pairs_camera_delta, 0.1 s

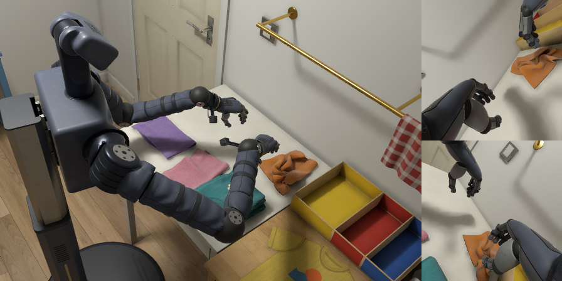R 188 54 1624, 18 57 80, 42 -79 46, 38, tips 15 21 124, 21 73 126, 4 73 125, -12 74 122, -28 76 109. L 98 -71 1762, 17 56 81, -95 31 -1, 37, tips 15 -21 124, 21 -73 125, 4 -73 125, -13 -74 122, -27 -76 109. Base. Camera 2095, 6 -72 -69

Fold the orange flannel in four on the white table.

R: position x=+21 y=+9 z=-4 rotation rx=-2.6 ry=-2.6 rz=+1.7 grip=+1 thumb thumb_x=+0 thumb_y=+0 thumb_z=+0 index index_x=+0 index_y=+1 index_z=+0 middle middle_x=+0 middle_y=+0 middle_z=+0 little little_x=+1 little_y=+0 little_z=+0 | L: position x=+26 y=+17 z=-12 rotation rx=-2.4 ry=-1.2 rz=+2.5 thumb thumb_x=+0 thumb_y=+0 thumb_z=+0 index index_x=+0 index_y=+0 index_z=+1 middle middle_x=+0 middle_y=+0 middle_z=+0 ring ring_x=+0 ring_y=+0 ring_z=+0 little little_x=+0 little_y=+0 little_z=+0 | base forward=+0 left=+0 turn_left=+0.0
